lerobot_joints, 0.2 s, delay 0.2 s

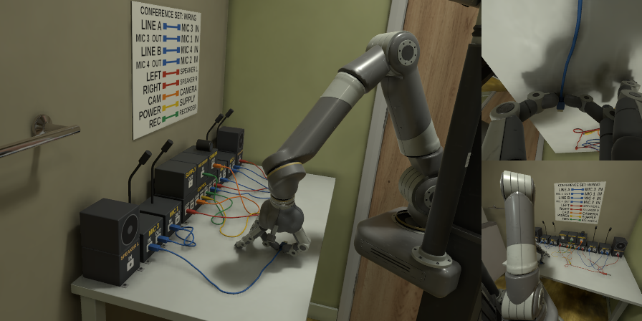R joints -53 20 22 121 -46 67 46, 251 350 17, 20 -28 -94, 87 48 4, 8, tips 0 -18 158, 30 112 168, 0 14 160, -30 95 176. Torso joints 563. Camera -430 1059 574, 74 -60 -30, -61 -79 7
{"j1.pos": -53.1, "j2.pos": 20.1, "j3.pos": 21.6, "j4.pos": 120.8, "j5.pos": -45.6, "j6.pos": 66.5, "j7.pos": 46.2, "grip.pos": 5, "thumb_x.pos": 0.0, "thumb_y.pos": -17.6, "thumb_z.pos": 158.0, "index_x.pos": 30.3, "index_y.pos": 111.5, "index_z.pos": 167.8, "middle_x.pos": 0.0, "middle_y.pos": 14.0, "middle_z.pos": 160.1, "ring_x.pos": -30.3, "ring_y.pos": 95.2, "ring_z.pos": 176.0, "t1.pos": 563.0}

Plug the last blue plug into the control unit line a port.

{"j1.pos": -54.6, "j2.pos": 13.2, "j3.pos": 23.1, "j4.pos": 126.2, "j5.pos": -50.4, "j6.pos": 61.9, "j7.pos": 44.6, "grip.pos": 0, "thumb_x.pos": 0.0, "thumb_y.pos": -14.6, "thumb_z.pos": 156.0, "index_x.pos": 30.3, "index_y.pos": 108.1, "index_z.pos": 170.6, "middle_x.pos": 0.0, "middle_y.pos": 9.0, "middle_z.pos": 157.1, "ring_x.pos": -30.3, "ring_y.pos": 95.9, "ring_z.pos": 175.2, "t1.pos": 563.0}
